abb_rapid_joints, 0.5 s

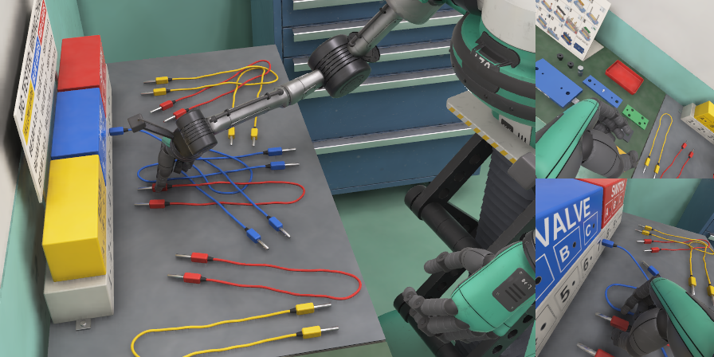R joints 32 23 -24 76 -11 -98 130, 554 -375 27, 38 -11 -92, -35 -94 -3, 13, tips 15 27 124, 15 67 125, 6 43 74, -10 40 66, -21 39 60. L joints 53 112 -52 127 119 -35 63, 422 304 318, 14 -81 -57, -81 -42 40, 25, tips 15 -26 124, 21 -67 126, 4 -67 125, -12 -68 122, -27 -69 109. Torso joints 271. Base. Camera 804 769 939, -30 -72 -62, -91 41 -3
T_ROB_R: MoveAbsJ [32.1,23.4,-24.2,76.3,-10.6,-98.0,130.3], vmax, fine, tool0;
T_ROB_R: g_MoveTo 13.4;
T_ROB_R: Set_thumb [15.2,26.8,124.3];
T_ROB_R: Set_index [14.8,67.1,125.5];
T_ROB_R: Set_middle [6.4,43.3,74.4];
T_ROB_R: Set_ring [-9.5,39.6,65.7];
T_ROB_R: Set_little [-21.4,39.2,59.5];
T_ROB_L: MoveAbsJ [53.1,112.2,-52.1,126.8,118.7,-35.4,63.3], vmax, fine, tool0;
T_ROB_L: g_MoveTo 25.3;
T_ROB_L: Set_thumb [15.3,-26.4,124.3];
T_ROB_L: Set_index [21.0,-66.5,125.6];
T_ROB_L: Set_middle [4.1,-66.9,125.4];
T_ROB_L: Set_ring [-12.4,-67.6,121.6];
T_ROB_L: Set_little [-27.4,-69.4,109.4];
Set_torso [271.1];
Set_base [0.0,0.0,0.0];

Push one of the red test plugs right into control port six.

T_ROB_R: MoveAbsJ [32.5,22.9,-24.2,73.8,-10.1,-96.7,129.6], vmax, fine, tool0;
T_ROB_R: g_MoveTo 13.1;
T_ROB_R: Set_thumb [15.2,27.1,124.3];
T_ROB_R: Set_index [15.0,67.5,125.3];
T_ROB_R: Set_middle [6.3,43.3,73.9];
T_ROB_R: Set_ring [-9.5,39.5,66.2];
T_ROB_R: Set_little [-21.3,39.2,59.5];
T_ROB_L: g_MoveTo 25.6;
T_ROB_L: Set_middle [4.1,-67.3,125.4];
T_ROB_L: Set_ring [-12.4,-67.5,121.7];
T_ROB_L: Set_little [-27.3,-69.8,109.4];
Set_base [0.1,0.0,0.0];
